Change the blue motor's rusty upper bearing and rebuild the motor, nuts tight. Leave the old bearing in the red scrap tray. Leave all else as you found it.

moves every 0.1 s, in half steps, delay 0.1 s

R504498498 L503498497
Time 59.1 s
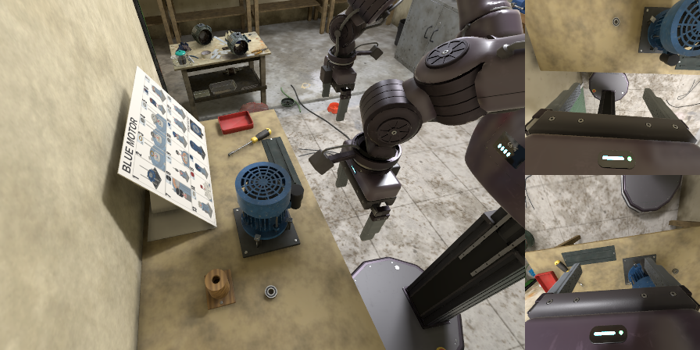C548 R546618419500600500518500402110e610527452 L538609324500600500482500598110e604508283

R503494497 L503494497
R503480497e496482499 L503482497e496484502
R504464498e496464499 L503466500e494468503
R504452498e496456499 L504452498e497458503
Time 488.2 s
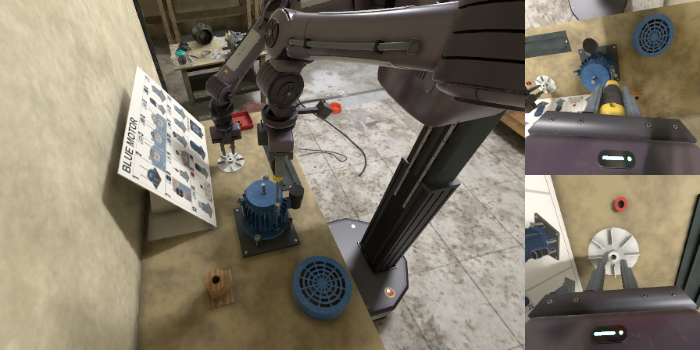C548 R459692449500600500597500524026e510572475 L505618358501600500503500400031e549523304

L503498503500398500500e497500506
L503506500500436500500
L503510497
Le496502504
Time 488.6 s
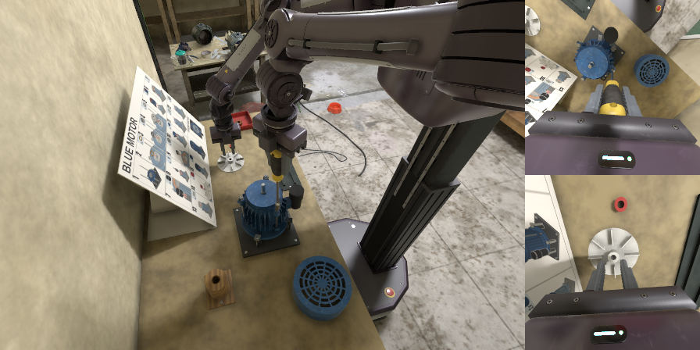C548 R459692449500600500597500524026e510572475 L505618359501600501571499430031e549524304

L503504497500500500500
hold
hold
L503504497500526500500
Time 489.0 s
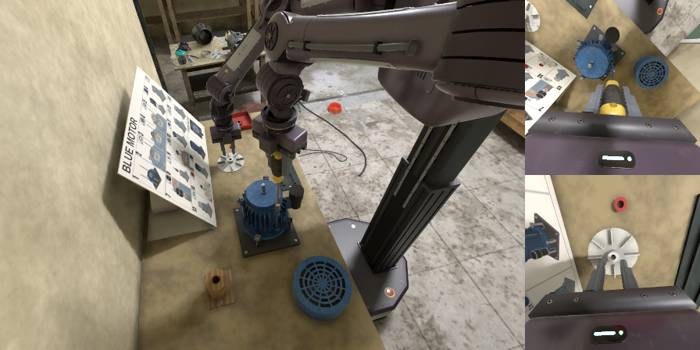C548 R459692449500600500597500524026e510572475 L505619359502600501574499433031e548523304

L504504496500550500500
L506504497500560500500
L507504496500560500500e500486511
L506504497500560500500
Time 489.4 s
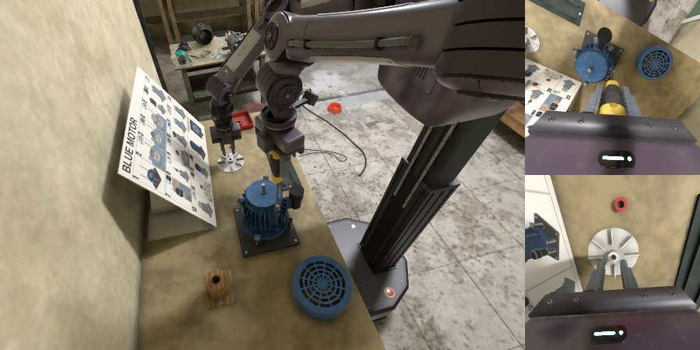C548 R459692449500600500597500524026e510572475 L505619359502600500552499415031e549522305

L506504497500560500500
L506504497500562500500
L506504497501560499500
L506504497500560497500
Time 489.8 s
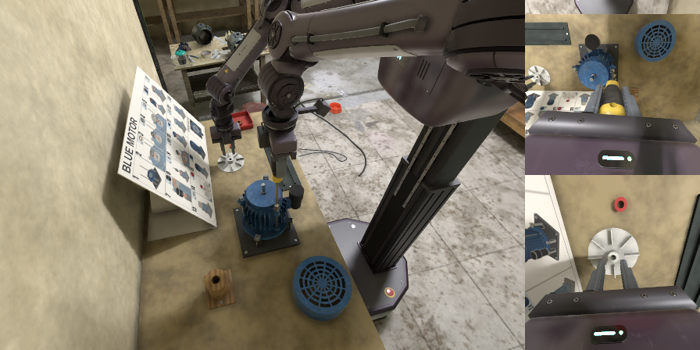C548 R459692449500600500597500524026e510572475 L505619359500600499510499400031e550518307

L504504496499560499500e498486517
L504504496499560499500
L504504496499560499500
L505504494499560499500
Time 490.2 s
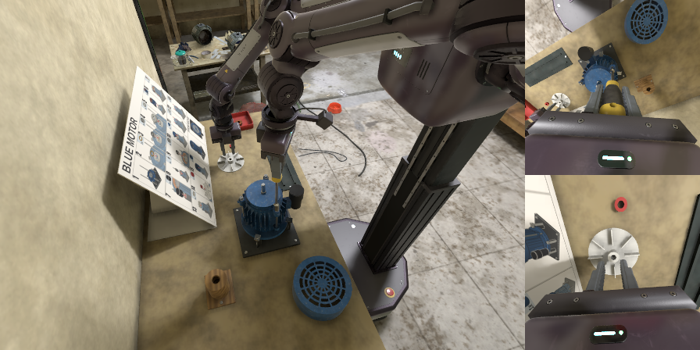C548 R459692449500600500597500524026e510572475 L505619358500600499471499404031e550515309

L507504493499560499500
L505504494499560499500
L504504496499560499500e499488518
L504504496499560499500
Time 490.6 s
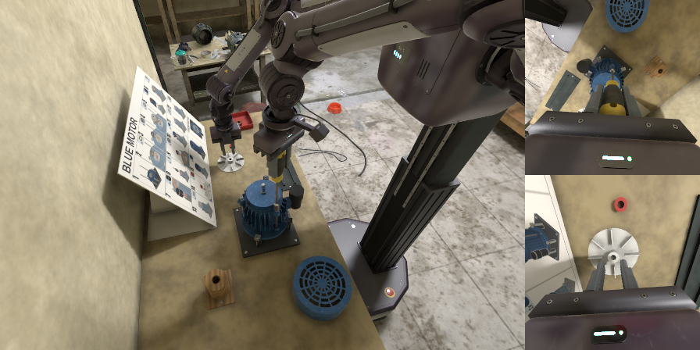C548 R459692449500600500597500524026e510572475 L505619358500600499432499426031e551513310

L503504497499560499500
L501504496499560499500
L501504496499560499500e493506504
L503504494499560499500
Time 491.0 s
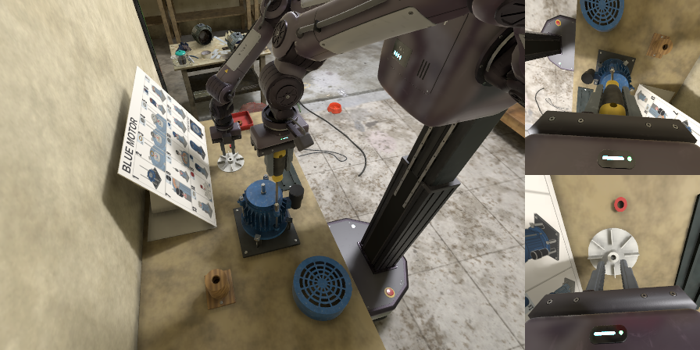C548 R459692449500600500597500524026e510572475 L505619358499600499405499468031e552510313

L503504494499560499500e493508502
L503504494499560501500
L501504496499558501500e495502506
L503504497499558501500
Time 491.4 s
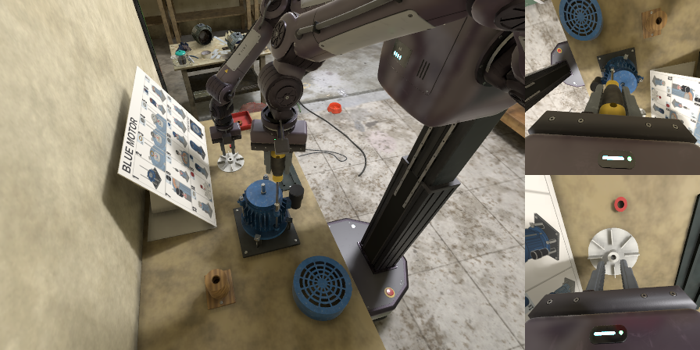C548 R459692449500600500597500524026e510572475 L504619358499600500401499512031e552510312

L501504499499556501500e492512500
L501504499499536501500
L500504497500512500500
L501504496500502500500
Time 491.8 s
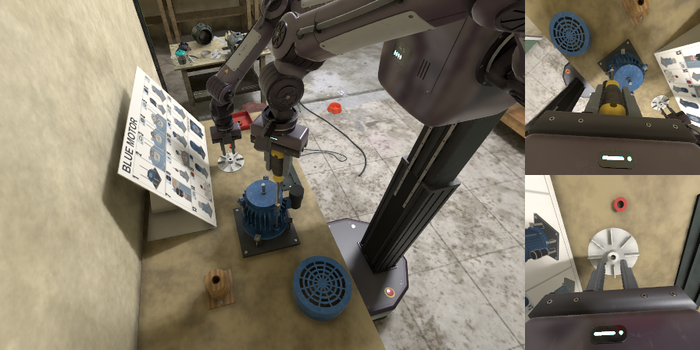C548 R459692449500600500597500524026e510572475 L504619358499600499412499547031e552511312

hold
hold
L503500497
L504496498499494501500
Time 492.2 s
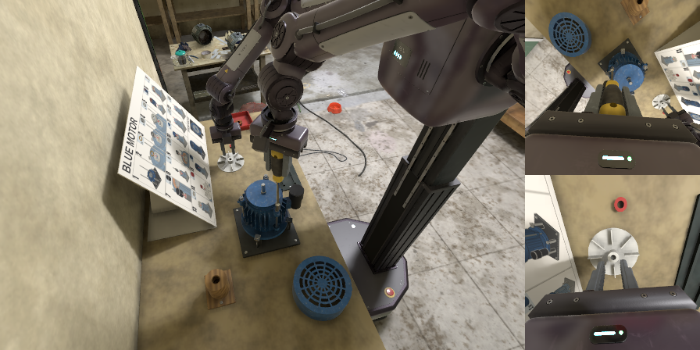C548 R459692449500600500597500524026e510572475 L504619358499600500412499548031e552511312

L504492498499454501500
L504490498500412500500
L507494498500394500500
L507496498500392500500
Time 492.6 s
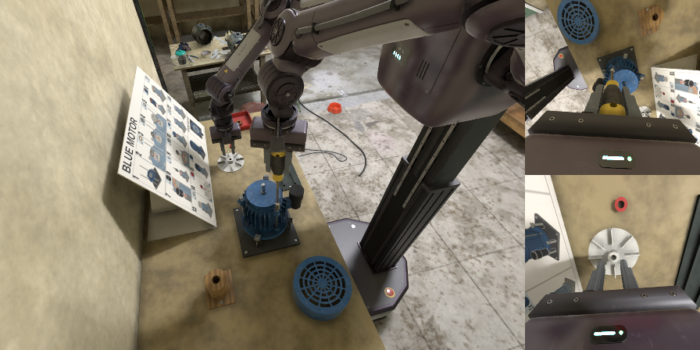C548 R459692449500600500597500524026e510572475 L504618358500600499400500505031e552512310

L507498498500392500500
L506498500500390500500
L506498500499390501500e490524493
L504498501499392501500
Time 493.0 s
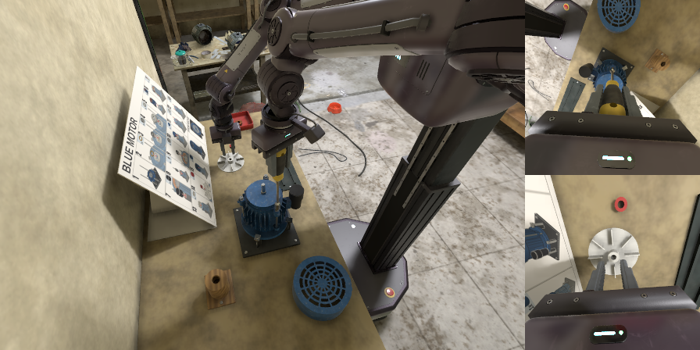C548 R459692449500600500597500524026e510572475 L505617358501600498429499430031e550519306

L506500503500392500500
L506500503500390500500e493524493
L504498501500390500500e496506502
L501498501500392500500e497502503
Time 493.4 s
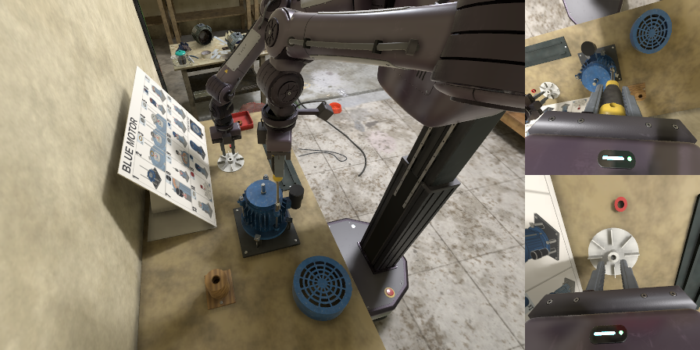C548 R459692449500600500597500524026e510572475 L505618359502600499503499400031e549524304

L501498501500392500500e496506502
L503500503500398500500e497502503
L501506501499436501500
L504510498499478501500
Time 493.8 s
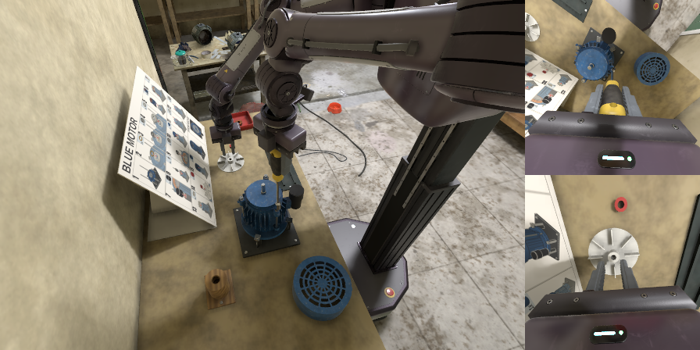C548 R459692449500600500597500524026e510572475 L505618359502600501571499430031e549524304

L504508498
hold
hold
hold
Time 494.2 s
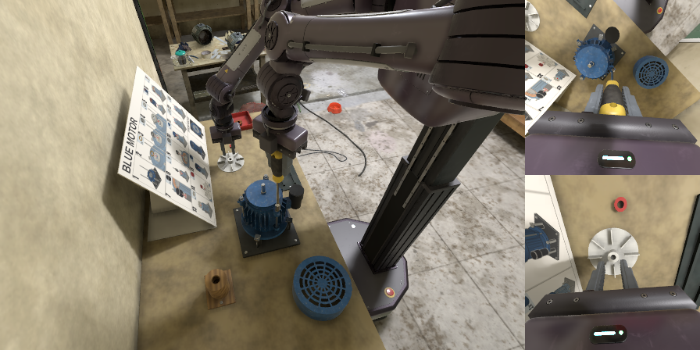C548 R459692449500600500597500524026e510572475 L505619359501600500574499433031e548524304

L503504497501526499500
L504504496500550500500
L506504497500560500500e500484511
L506504497500560500500
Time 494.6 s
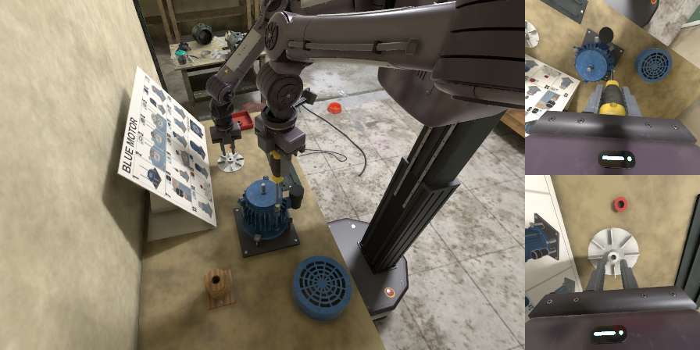C548 R459692449500600500597500524026e510572475 L505619359501600500557499418031e548523304

L507504498500560500500
L506504497501560499500
L506504497501560499500
L503504497500560497500
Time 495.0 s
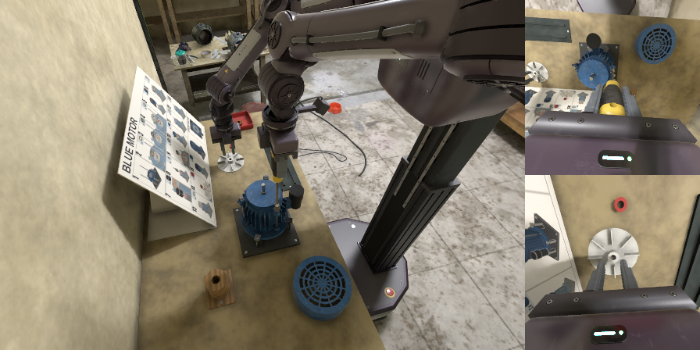C548 R459692449500600500597500524026e510572475 L505619359501600499521499402031e549520306

L503504497500560497500
L504504496501560499500e500486514
L505504494500560500500
L505504494499560499500
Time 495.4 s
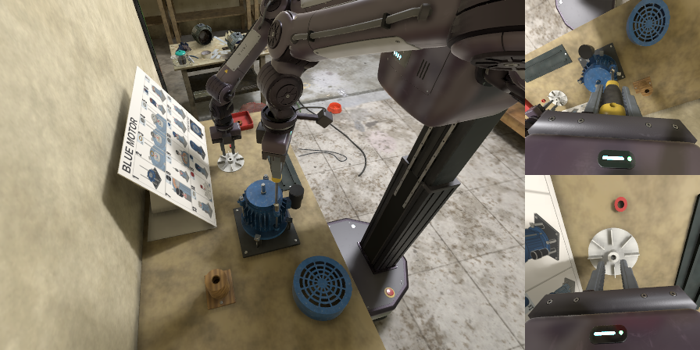C548 R459692449500600500597500524026e510572475 L505619358501600499477499403031e550517308

L504504493499560499500
L504504493499560499500
L504504493499560499500
L505504494499560499500
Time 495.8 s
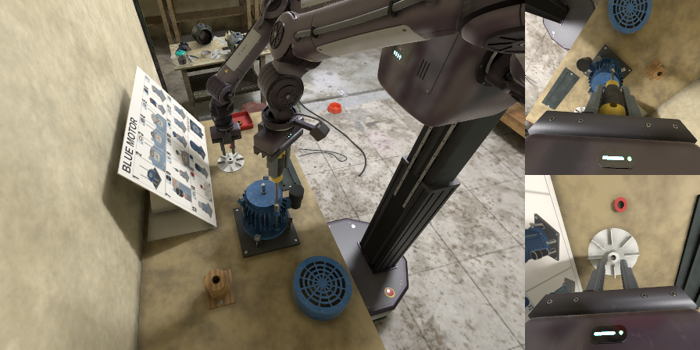C548 R459692449500600500597500524026e510572475 L505619358500600499437499423031e551514309

L505504494499560499500
L505504494499560499500
L506504497499560499500
L504504498499560499500e495502509
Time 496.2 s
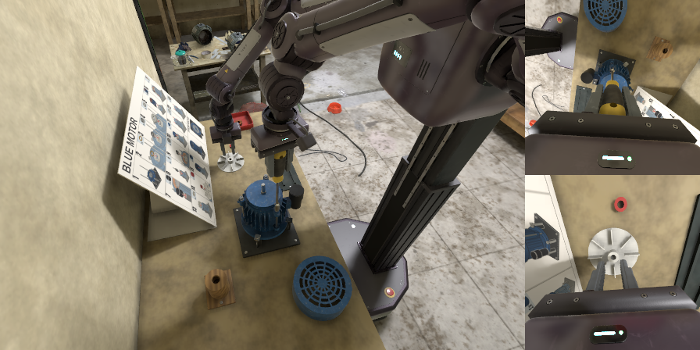C548 R459692449500600500597500524026e510572475 L505619357500600499407499463031e552511311

L504504498499558499500
L503504500499558499500
L503500500499560499500e493502507
L503500500500558500500e492510500
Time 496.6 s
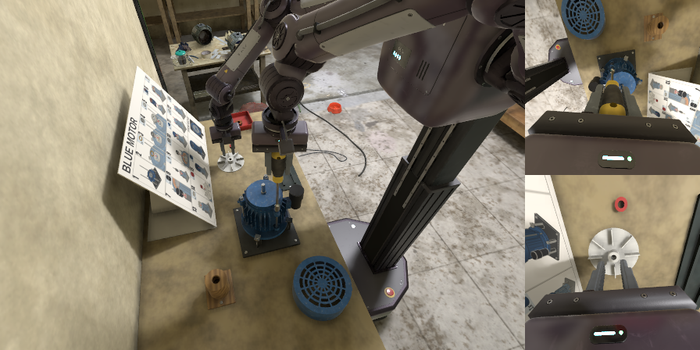C548 R459692449500600500597500524026e510572475 L504619358499600499400499505031e552510312

L504498498500488500500e497500506
hold
hold
hold
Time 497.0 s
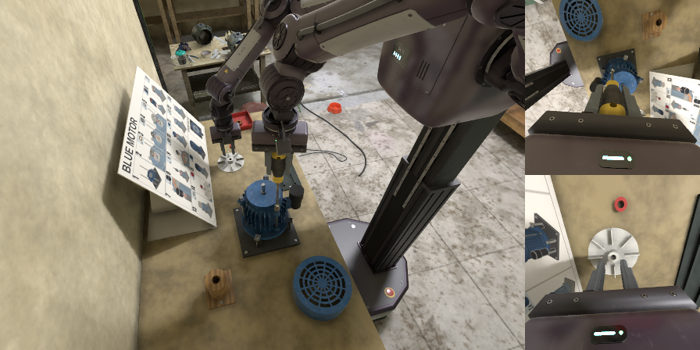C548 R459692449500600500597500524026e510572475 L505619358499600499400499506031e552510312

hold
L501498499501510499500
L500498497501522499500e494508500
L501498499501524499500
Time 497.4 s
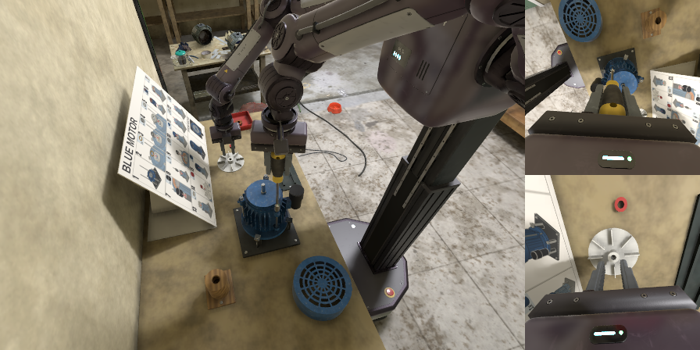C548 R459692449500600500597500524026e510572475 L504619358500600499401500511031e552510313

L501498499501518499500e493512496
L503498500500510500500
hold
hold
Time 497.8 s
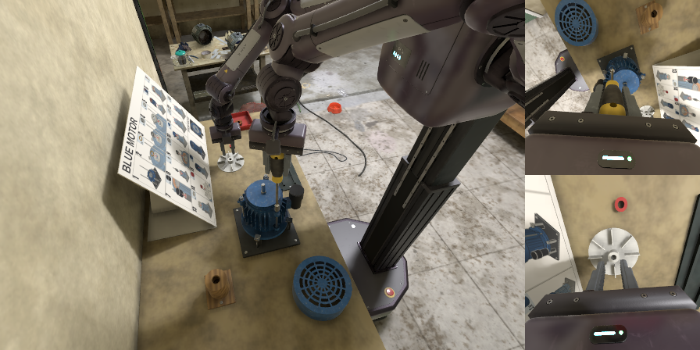C548 R459692449500600500597500524026e510572475 L504619358500600499402500521031e552511312

L504498498500512500500
L504498498500520500500
L503498500500522500500
L503498500500520500500
